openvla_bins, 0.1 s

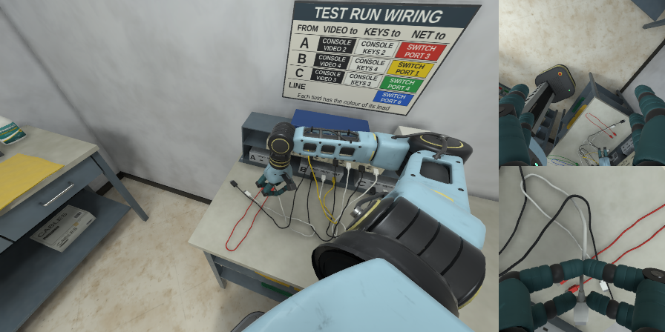R 89 89 626, 1 73 69, -93 26 -25, 0, tips 19 -4 110, 19 7 110, -19 12 108, -19 -13 108. L -494 -19 122, 0 71 71, -22 -69 69, 112, tips 19 66 131, 19 -66 131, -19 -66 131, -19 66 131. Base. Head -38 45. Camera 647, 0 -71 -71

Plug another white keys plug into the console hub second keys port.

144 123 121 129 141 142 1 128 128 128 128 128 128 128 128 128 128 128 128 128 128 128 128 128 128 255 128 128 128 128 128 128 128 128 128 128 128 128 128 128 128 128 128
